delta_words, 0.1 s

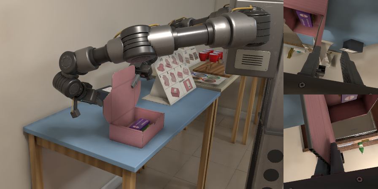R -24 433 1382, -36 53 -77, 90 -2 -44, 3. L -163 445 1165, 36 58 73, -90 2 43, 38. Base. Camera 629, 2 33 95, 100 -5 0

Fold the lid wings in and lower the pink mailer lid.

R right 0 tipaway 0 close 2 L right 17 up 1 near 3 open 10 B500500500
